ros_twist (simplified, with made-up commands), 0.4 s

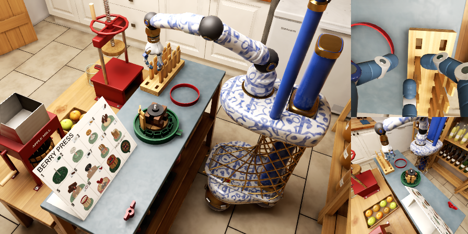R 576 106 201, -7 4 -100, 86 -50 -8, 32, tips 0 -24 146, 20 12 147, -21 12 146. Base. Camera -34 1184 1164, 28 -61 -74, -90 -43 1

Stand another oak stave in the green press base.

twist: {linear: {x: 0.031, y: -0.163, z: -0.058}, angular: {x: -0.03, y: 0.01, z: 1.02}}
gripper: {position: 0.032}
thumb: {thumb_x: 0.000, thumb_y: 0.000, thumb_z: 0.000}
index: {index_x: 0.000, index_y: 0.000, index_z: 0.000}
middle: {middle_x: 0.000, middle_y: 0.000, middle_z: 0.000}
cmd_vel: {linear: {x: 0.000, y: 0.000}, angular: {z: 0.000}}
